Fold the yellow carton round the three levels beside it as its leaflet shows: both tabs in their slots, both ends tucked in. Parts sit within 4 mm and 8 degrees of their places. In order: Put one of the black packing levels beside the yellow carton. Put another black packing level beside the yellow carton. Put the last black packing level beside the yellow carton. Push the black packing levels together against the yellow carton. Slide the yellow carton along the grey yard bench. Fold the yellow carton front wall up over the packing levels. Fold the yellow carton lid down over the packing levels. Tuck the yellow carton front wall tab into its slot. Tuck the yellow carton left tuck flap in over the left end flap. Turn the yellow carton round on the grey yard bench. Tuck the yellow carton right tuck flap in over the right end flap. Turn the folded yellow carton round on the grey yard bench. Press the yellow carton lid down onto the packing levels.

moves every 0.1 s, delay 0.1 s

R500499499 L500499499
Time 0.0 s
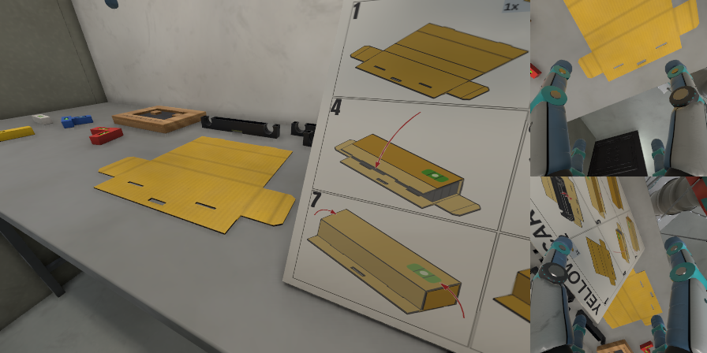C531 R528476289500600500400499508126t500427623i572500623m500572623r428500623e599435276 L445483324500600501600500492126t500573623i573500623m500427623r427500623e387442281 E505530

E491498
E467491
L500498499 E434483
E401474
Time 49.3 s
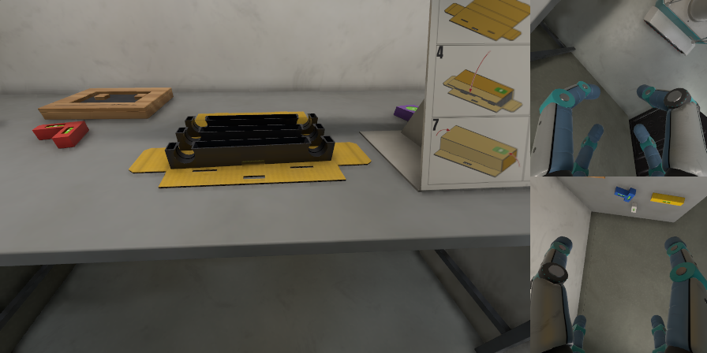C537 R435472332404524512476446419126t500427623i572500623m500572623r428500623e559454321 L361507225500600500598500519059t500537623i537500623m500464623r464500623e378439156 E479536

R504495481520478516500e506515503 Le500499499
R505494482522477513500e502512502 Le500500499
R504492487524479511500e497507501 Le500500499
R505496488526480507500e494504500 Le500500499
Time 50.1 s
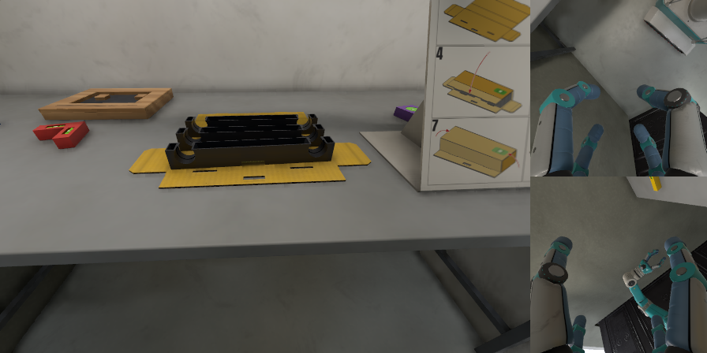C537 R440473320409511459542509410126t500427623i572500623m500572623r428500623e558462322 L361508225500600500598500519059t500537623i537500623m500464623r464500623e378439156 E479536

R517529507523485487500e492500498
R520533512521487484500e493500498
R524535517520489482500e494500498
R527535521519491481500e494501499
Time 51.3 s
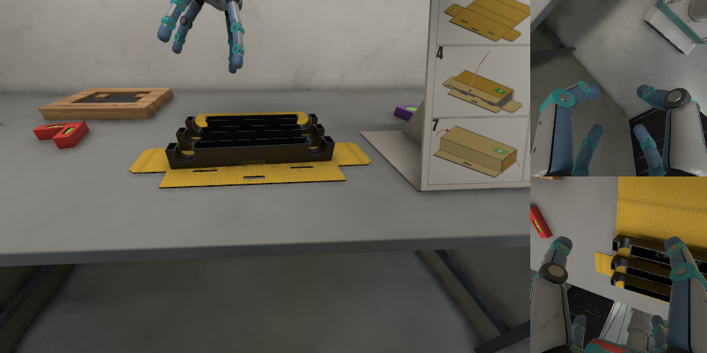C537 R476511348473592472581506441126t500427623i572500623m500572623r428500623e550463321 L361508225500600500598500519059t500537623i537500623m500464623r464500623e377440156 E479536

R527504516506502485500e497501499
R523501514505503487500e497501499
R521501512504503489500e497502500
R517499509504502491500
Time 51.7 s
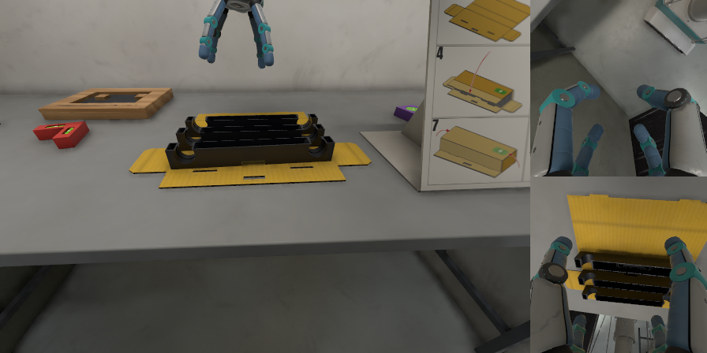C537 R488513356492598481578494438126t500427623i572500623m500572623r428500623e549463320 L361508225500600500598500519059t500537623i537500623m500464623r464500623e377439156 E479536

R512499506503502493500
R508498504502501495500
R504499501
hold
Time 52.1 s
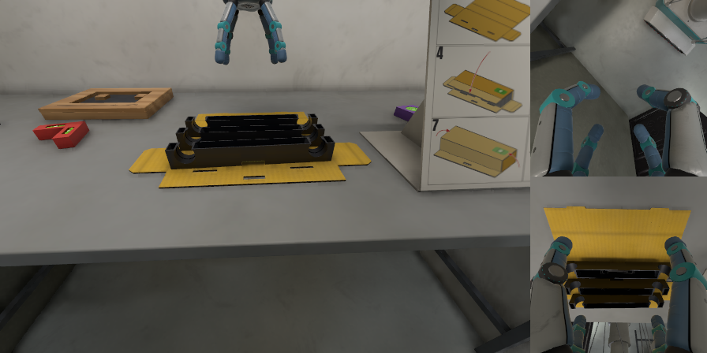C537 R493513359501599484576489436126t500427623i572500623m500572623r428500623e548462320 L361508225500600500598500519059t500537623i537500623m500464623r464500623e378439156 E479536

hold
hold
Lt500495501i498500502m500502502r502500502
Lt500476502i494500504m500506504r506500504
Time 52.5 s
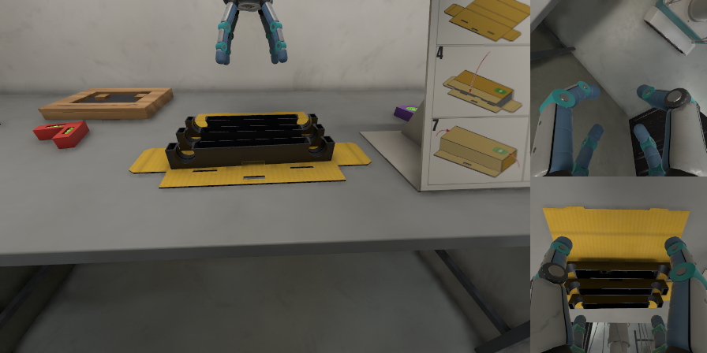C537 R493513358501599484576489436126t500427623i572500623m500572623r428500623e548462320 L361508225500600500598500519059t500537624i537500623m500464623r464500623e378439156 E479536

Lt500458497i486500507m500513507r513500507
Lt500448486m500512506r512500506
Lt500462484i487500503m500513503r513500503
Lm500508500r509500500
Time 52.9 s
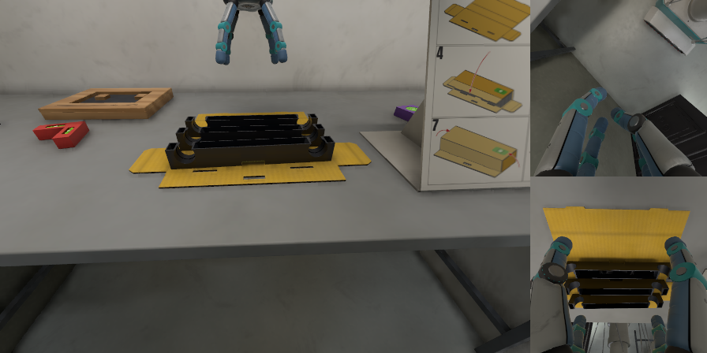C537 R493513358501599484576489436126t500427623i572500623m500572623r428500623e548462320 L361508225500600500598500519002t500489619i527500631m500473631r473500631e378439156 E479536

Lt500496497i496500500m500504500r504500500
Lt500501500i494500498m500508498r505500498
Lt500503502i493500490m500511490r508500490
Lt500513508i494500475m500512474r507500475
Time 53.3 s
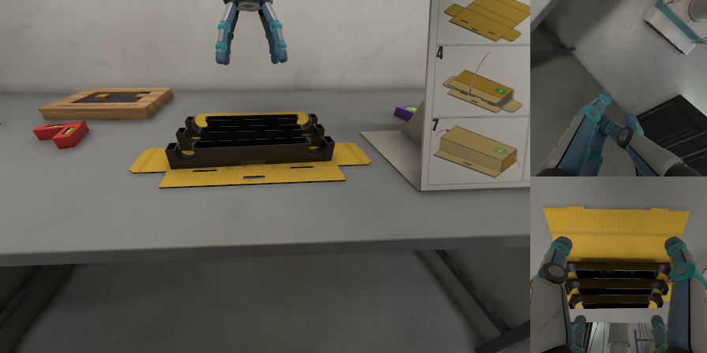C537 R493513358501599484576489436126t500427623i572500623m500572623r428500623e548462320 L361508225500600500598500519000t500482615i518500630m500478631r482500630e378439156 E479536

Lt500516508i502500468m500502463r498500468
Lt500515508i507500474m500505468r492500474
Lt500509505m500503479r493500485
Lt500505502i504500495m500497492r497500492
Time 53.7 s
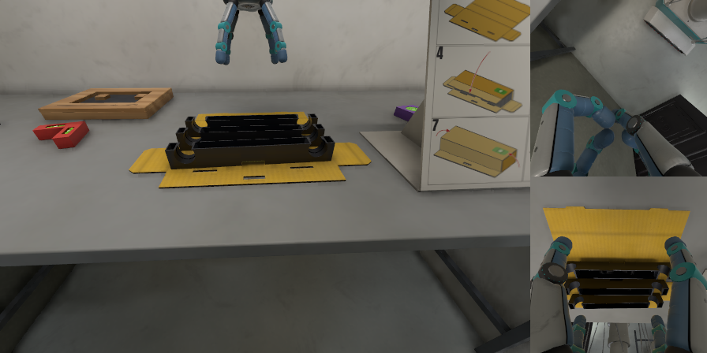C537 R493513358501599484576489436126t500427623i572500623m500572623r428500623e548462320 L361508225500600500598500519000t500496622i515500597m500484596r484500596e378439156 E479536

Li503500498m500497496r497500496
Rt500502500i498500500m500498500r502500500 L501499500i502500497r498500498
R501501500t500511500i489500500m500489500r511500500 L508499509500497500500
R501505502t500512500i488500500m500488500r512500500 L518500520500494499500
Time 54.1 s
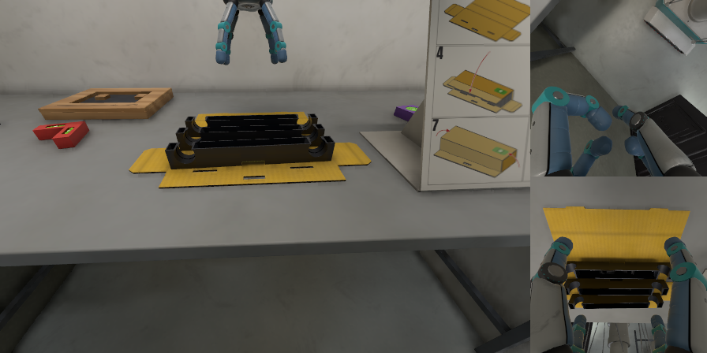C537 R493513358501599484576489436126t500429623i571500623m500571623r429500623e548462320 L361508226500600500598500519005t500500623i519500592m500481591r481500591e377439156 E479536

R500509503t500509500i492500500m500492500r508500500 L529502532501490499500
R500511503t500505501i491500502m500491502r509500502 L537502542501487499500
R500511503t500495500i500500499m500500499r500500499 L541502548501485498500
R500510503500501500500t500499499i499500499m500499499r501500499 L544502551501484498500
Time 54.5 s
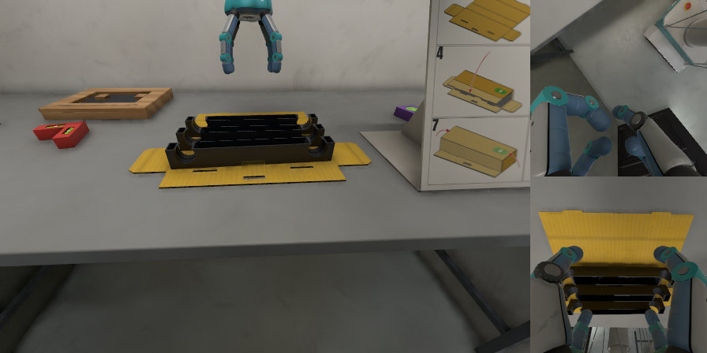C537 R493518360501599484576489436104t500441624i558500625m500558624r442500624e547464320 L374509242502600501594498535006t500500623i519500591m500481591r481500591e370444167 E479536

R500508502t500501499 L545503551501484498500
R501506501t500511501i486500501m500486501r514500501 L545502550501484498500e489520564
R501503500t500502500i501500500m500501500r499500500 L545502550501484498500
L545502551501484498500
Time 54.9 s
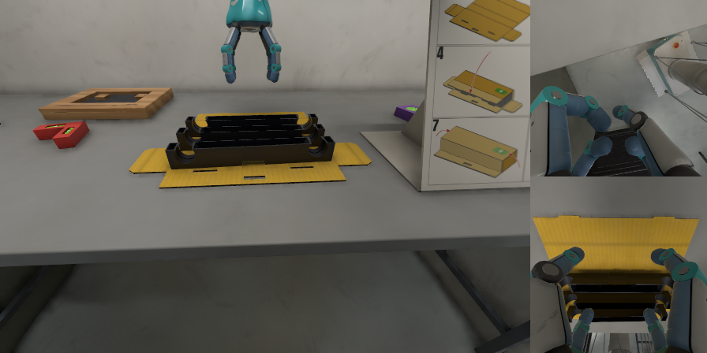C537 R493522361501599484576489435095t500444624i553500624m500553624r447500624e546467319 L394510264505600503583495556006t500500623i519500591m500481591r481500591e362454193 E479536

R500499500 L545503551502483498500
Ri503500499m500503499r497500499 L545502550502483498500
L545502550501484498500
L544502550501485499500
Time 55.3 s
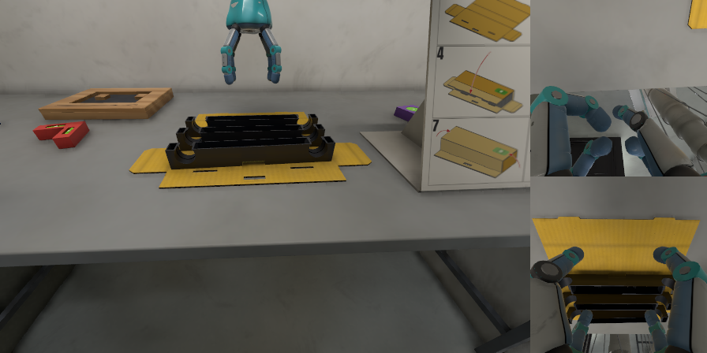C537 R493522361501599484576489435104t500441623i559500623m500559623r441500623e545467319 L413512287507600505566491574006t500500623i519500591m500481591r481500591e366461222 E479536

L543502549502485499500
L541502546502485498500
L534502537502488498500
L525500526501492499500
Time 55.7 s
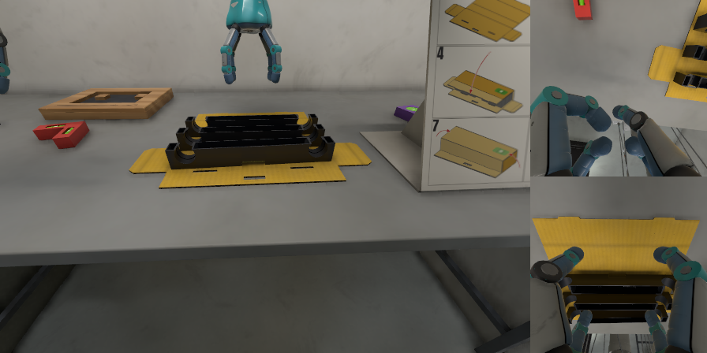C537 R493522361501599484576489435104t500441623i559500623m500559623r441500623e545467319 L431513308508599508548489587006t500500623i519500591m500480591r481500591e380465245 E479536

L514499514501495500500
L505499504501498500500
hold
hold
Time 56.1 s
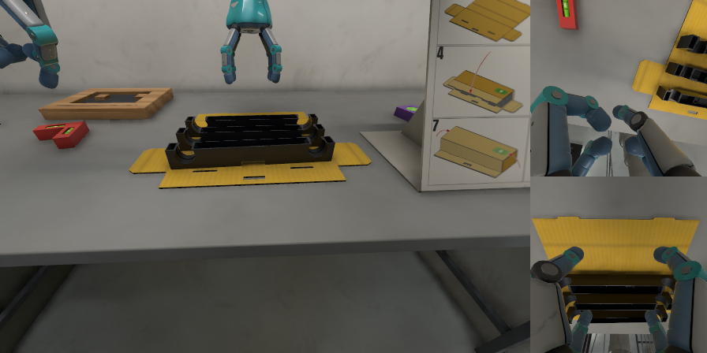C537 R493522361501599484576489435104t500441623i559500623m500559623r441500623e545467319 L437514313508599509543488590006t500500623i519500591m500480591r481500591e387465252 E479536

hold
hold
hold
L500498499
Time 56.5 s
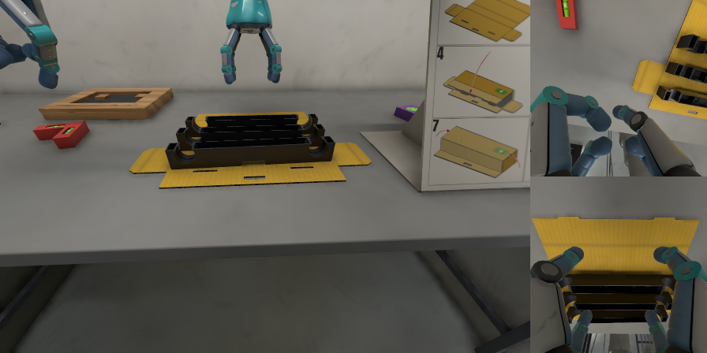C537 R493522361501599484576489435104t500441623i559500623m500559623r441500623e545467319 L436514313508599509543488590006t500500623i519500591m500480591r481500591e386465252 E479536

hold
hold
R501509490494500499500
R501521480487500499500
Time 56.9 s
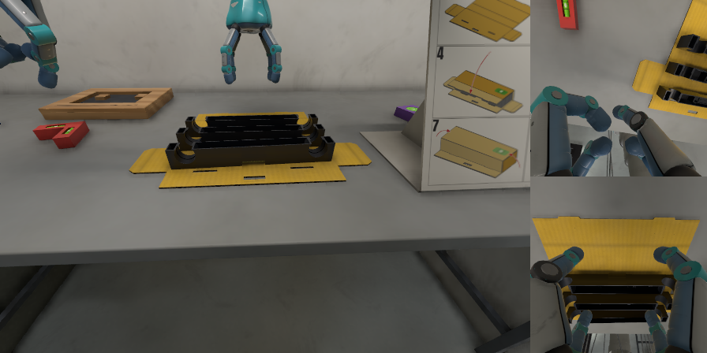C537 R493522361501599483576488435104t500441623i559500623m500559623r441500623e545467319 L436514313508599509543488590006t500500623i519500591m500480591r481500591e386465252 E479536

R500531471481500498500
R500534465478500498500
R501524464484501499500
R502511467493501500500
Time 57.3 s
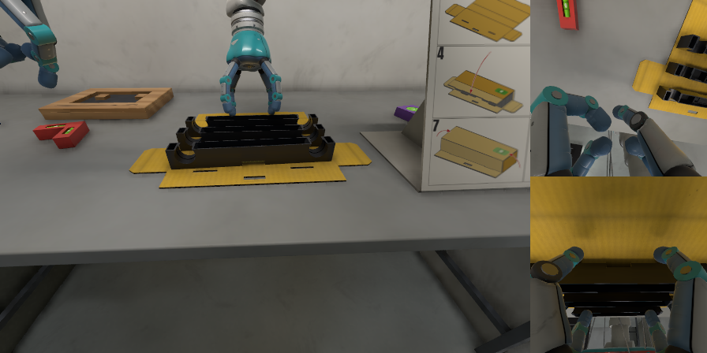C537 R493536347504590456575469442104t500441623i559500623m500559623r441500623e539477317 L436514313508599509543488590006t500500623i519500591m500480591r481500591e387465252 E479536

R503503471498500500500
R502500472
R501500472
R502499474
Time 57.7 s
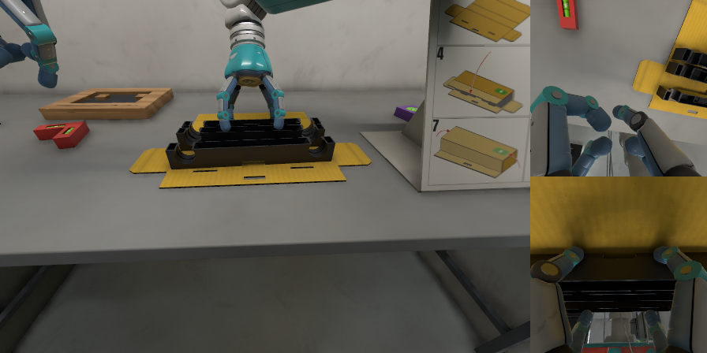C537 R494538335504589454575467443104t500441623i559500623m500559623r441500623e551480320 L436514313508599509543488590006t500500623i519500591m500480591r481500591e386465252 E479536

R502499478
R502499483
R501499491e505505500
R501498498 L502499499
